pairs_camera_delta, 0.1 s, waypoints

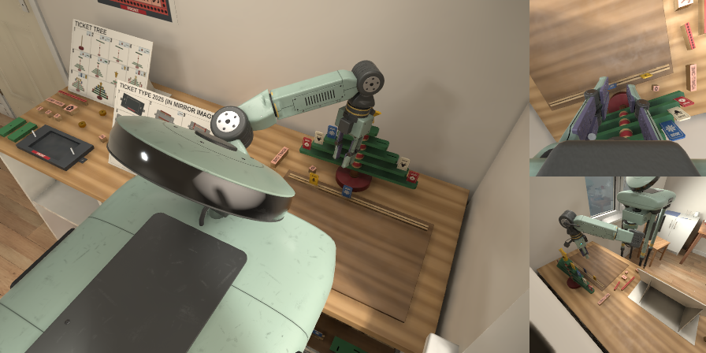R 227 -59 1128, -12 76 63, -68 -53 51, 29. Base. Camera 986, 0 -69 -73

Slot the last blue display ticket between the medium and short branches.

position x=+4 y=+10 z=+9 rotation rx=+0.0 ry=+6.5 rz=+6.9 | base forward=+0 left=+0 turn_left=+0.0
